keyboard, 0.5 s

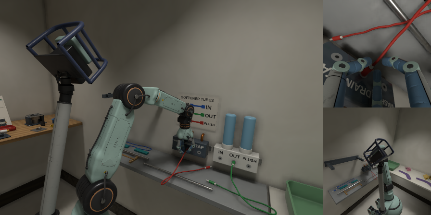R 151 425 869, 7 99 11, -94 3 34, 24, tips 0 -21 146, 17 10 146, -16 10 146. Base. Camera 542, 1 19 98, 100 -4 0

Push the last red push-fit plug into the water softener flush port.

> a3 r2 s4 z3
